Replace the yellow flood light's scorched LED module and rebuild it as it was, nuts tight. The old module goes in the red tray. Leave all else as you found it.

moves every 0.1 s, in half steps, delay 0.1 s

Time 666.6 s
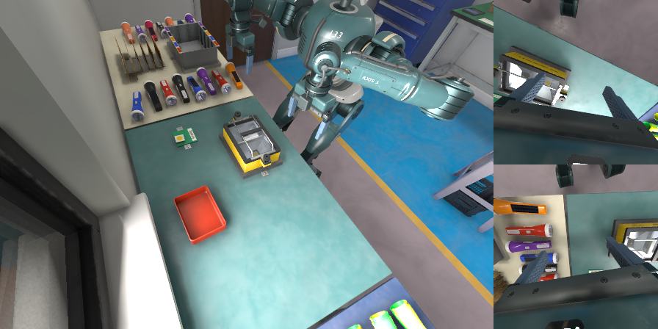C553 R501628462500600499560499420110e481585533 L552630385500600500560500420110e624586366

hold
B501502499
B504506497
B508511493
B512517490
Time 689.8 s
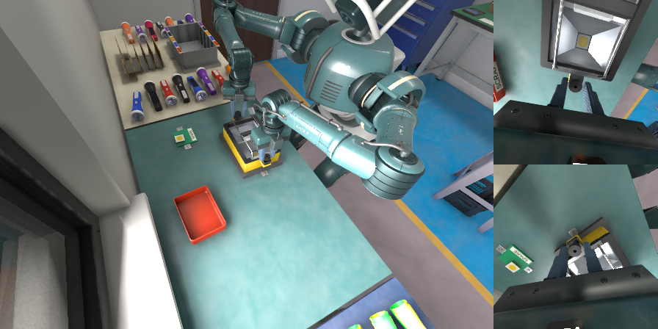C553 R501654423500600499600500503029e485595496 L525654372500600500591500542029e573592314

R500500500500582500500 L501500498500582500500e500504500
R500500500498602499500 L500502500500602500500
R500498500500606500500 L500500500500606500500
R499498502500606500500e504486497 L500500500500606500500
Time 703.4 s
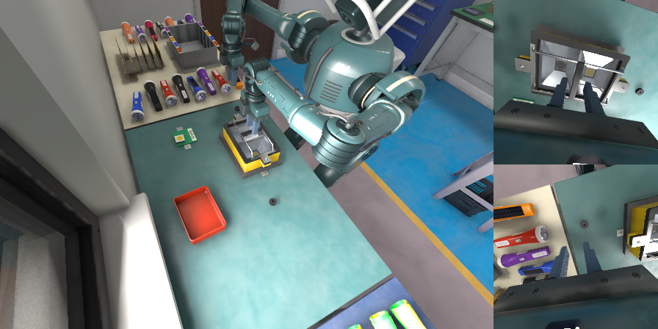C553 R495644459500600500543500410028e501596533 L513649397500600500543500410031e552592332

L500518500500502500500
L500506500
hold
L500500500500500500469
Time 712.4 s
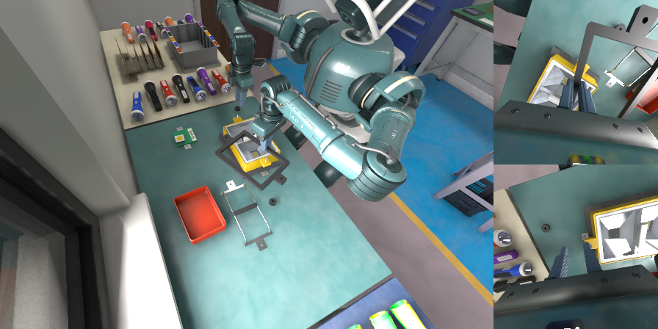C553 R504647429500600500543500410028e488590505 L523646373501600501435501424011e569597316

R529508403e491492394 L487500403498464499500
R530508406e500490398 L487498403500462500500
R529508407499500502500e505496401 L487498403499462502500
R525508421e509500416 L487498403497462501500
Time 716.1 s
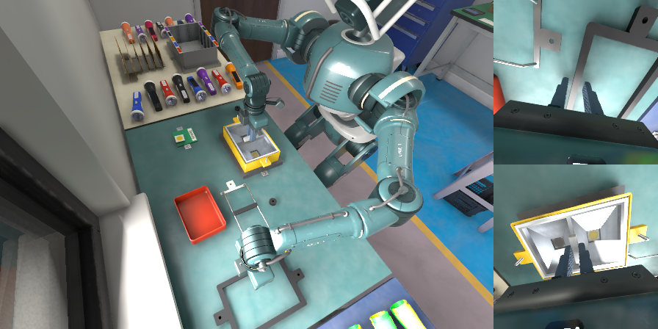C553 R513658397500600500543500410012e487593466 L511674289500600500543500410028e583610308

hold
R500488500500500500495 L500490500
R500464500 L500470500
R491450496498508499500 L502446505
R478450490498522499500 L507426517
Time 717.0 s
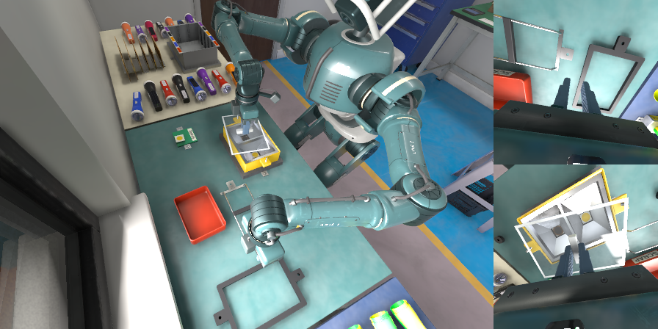C553 R506646394501600500519500402012e488588466 L515656299500600500543500410022e589604306

R464496483500536500500 L542472593
R464498483500536500500 L542474593
R464498483499538502500e504492491 L542474593
R464498483499538502500 L540474592
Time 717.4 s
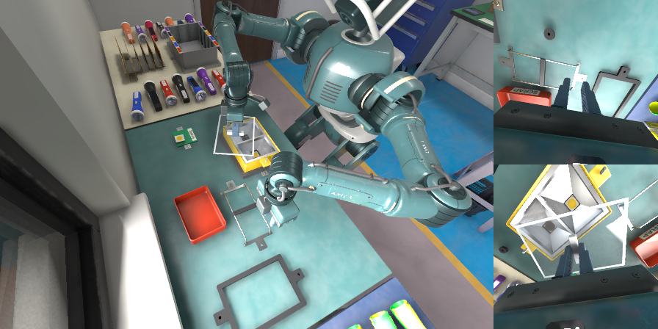C553 R498645390500600500491500400012e489588464 L524649319500600499542499409022e597601305

R462498482500536500500 L536478582
R462500482500536500500 L526484561
R464500483499538502500 L516490536
R466498484499538502500 L507496517
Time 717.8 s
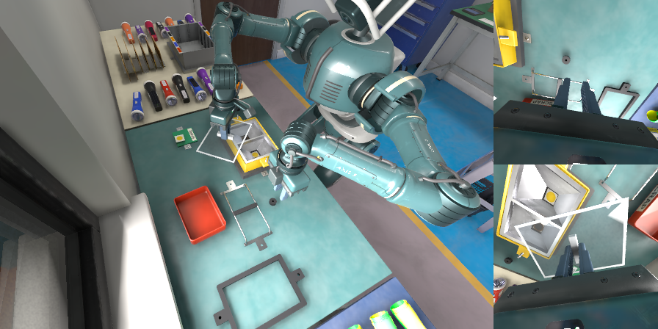C553 R490645386500600500464500407012e490587461 L531645334500600499542499409022e600599304

R464498483500538500500
R464500483500538500500
R464502483500536500500
R463502485499536502500
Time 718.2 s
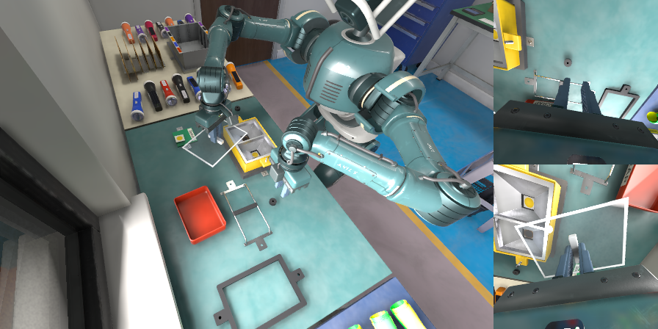C553 R482645382500600500439500421012e491588456 L532644335500600500543500410022e600599304

R464504483499538502500
R464506483499538502500
R464512483500536500500
R464522483500536500500
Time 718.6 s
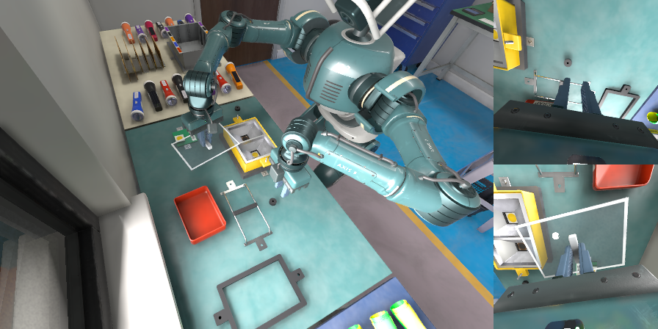C553 R474647378500600500419500441012e493590451 L532645335500600500543500410022e600599304

R471546486499530502500
R484578492499516502500
R495594497
R498590499
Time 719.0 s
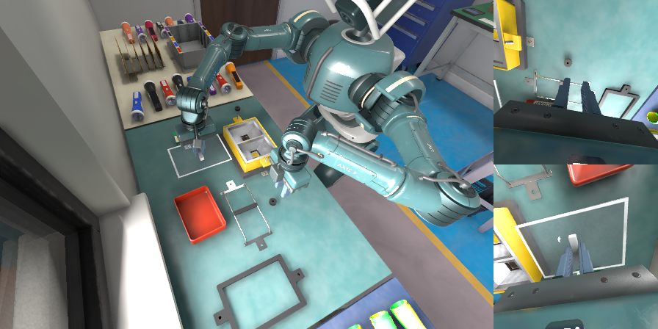C553 R469660376500600500410500456012e494597446 L532645335500600500543500409022e600599304

R500570500
R500546500
R500522500
hold
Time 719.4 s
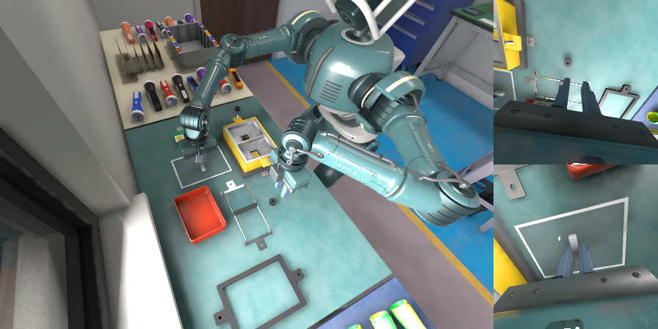C553 R469673376500600500410500456012e494605445 L532645335500600500543500409022e600599304

R500502500
hold
hold
R500502500499500502516
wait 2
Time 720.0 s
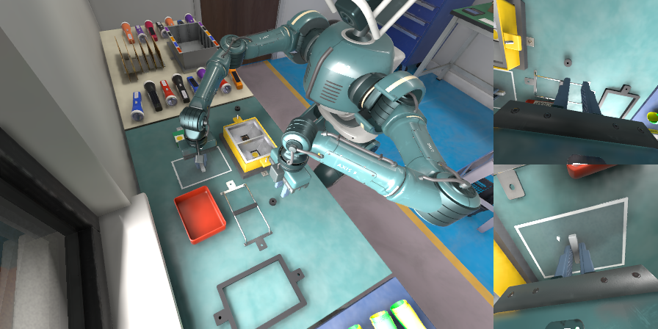C553 R469673376501600499410501456018e494606445 L532645335500600500543500409022e600599304

hold
R500488500
R500466500
R500438504500502500500 L496500513
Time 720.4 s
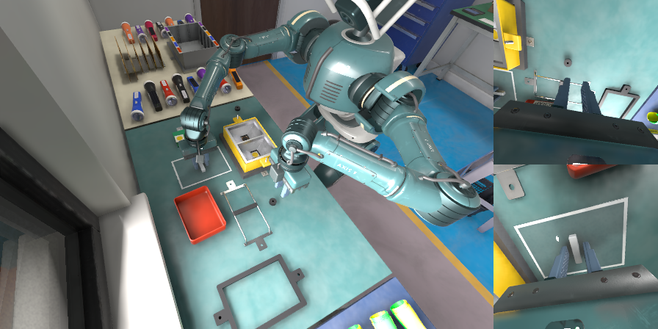C553 R469673376500600499410500456028e494605446 L532645335500600500543500410022e600599304

R500414509500504500500 L487502536
R502408528500510500500e491438533 L481506562
R505420558500522500500 L476508582
R508444586501532498500 L472508595
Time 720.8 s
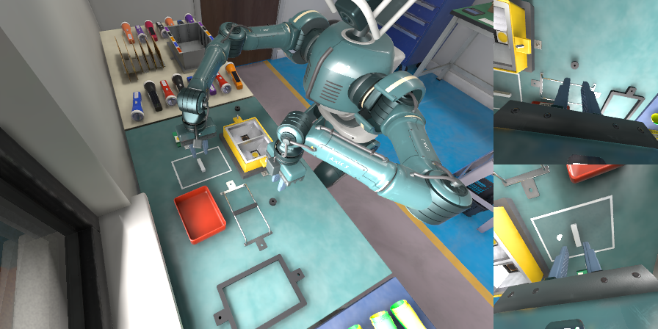C553 R469656379500600499409500460028e492595450 L529645342500600500542500409022e594599305

R509470602501536498500 L470508601e420488528
R509486606501538498500 L470508601e419484534
R510492609500540500500 L470506599
R510494609500540500500 L469508598
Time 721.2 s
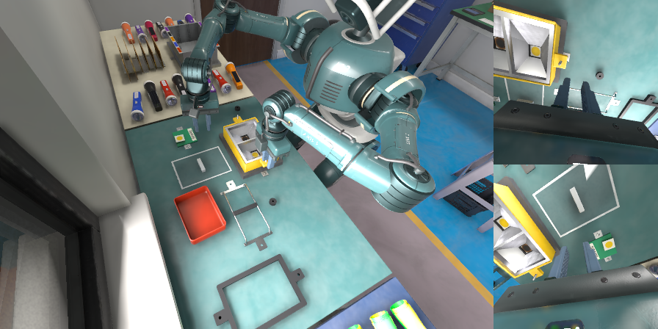C553 R471648399500600499401500484028e487587472 L523647363501600500542499409022e577596311

R508494608503540499500 L469510596
R508494608503540499500 L471512597
R510496609501538498500 L472516595e430496562
R510494609501538498500 L475520579
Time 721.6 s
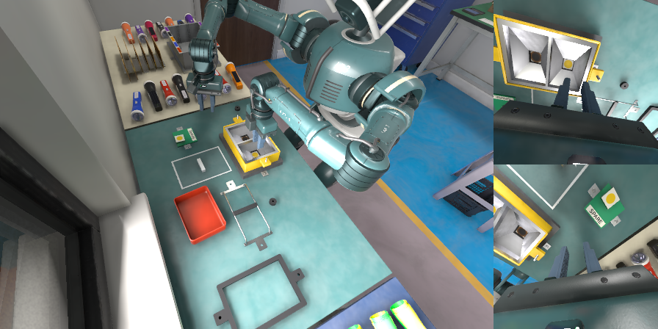C553 R473646422499600500401500513028e487584495 L517649384501600500543499410022e560596323

R509494606501538498500 L485526550
R509494593500534500500e534504587 L492522525
R508496571500526500500 L496510509
R503496544503516499500 L499502502
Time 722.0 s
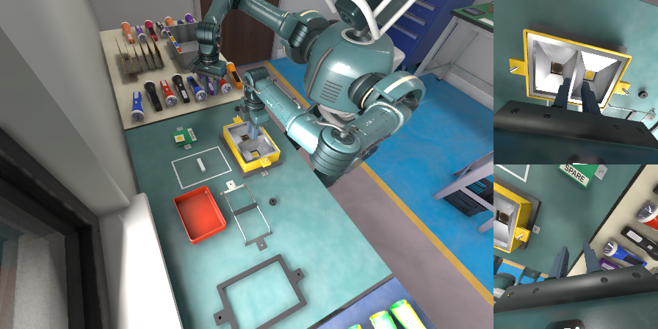C553 R476645444500600499408500540028e494585517 L513654396501600500543499410022e551597332

R500500518
hold
R500500500500500500500
R500500500
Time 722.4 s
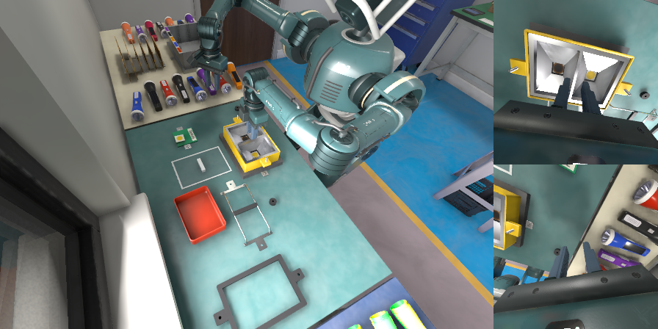C553 R476645450500600500411500546028e496586521 L513654397501600500543500410022e551597332

hold
hold
L501518503
L501536503499498502500
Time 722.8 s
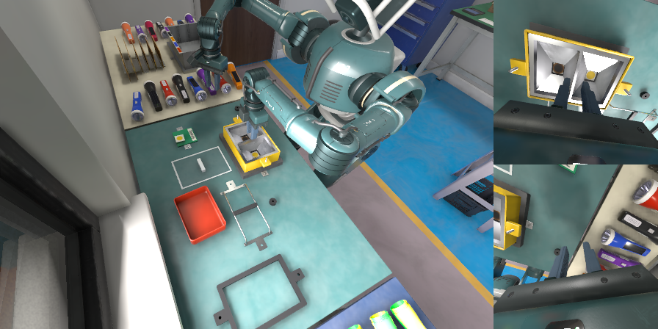C553 R476645450500600500411500546028e496586522 L513654397501600500543500410022e551597332

L501540503
L500530500500500500500
L500518500
hold
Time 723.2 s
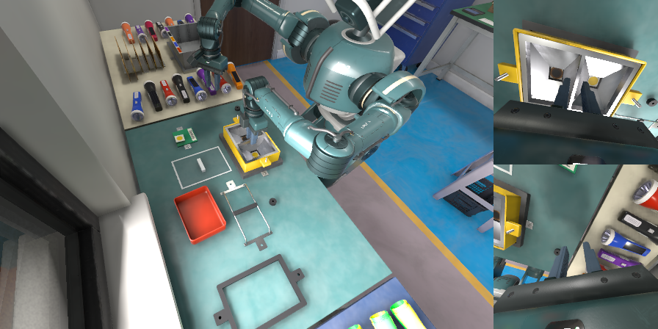C553 R476645450500600500411500546028e496586521 L514662397500600500543500410022e550601332

hold
L500498500500500500478
hold
hold
